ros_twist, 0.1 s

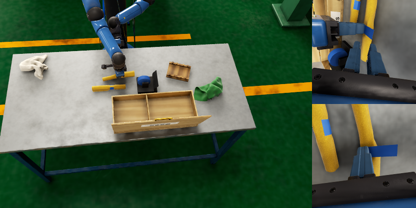R 555 -46 893, -17 -2 -99, -98 -11 17, 0. L 464 -35 949, 77 0 -64, -64 0 -77, 18. Base. Camera 1534 -88 2312, -46 15 -88, 18 98 8

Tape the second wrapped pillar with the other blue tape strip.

right_twist: {linear: {x: 0.000, y: 0.000, z: 0.000}, angular: {x: 0.00, y: 0.00, z: 0.00}}
right_gripper: {position: 0.000}
left_twist: {linear: {x: 0.000, y: 0.000, z: 0.000}, angular: {x: 0.00, y: 0.00, z: 0.00}}
left_gripper: {position: 0.018}
cmd_vel: {linear: {x: 0.000, y: 0.000}, angular: {z: 0.00}}
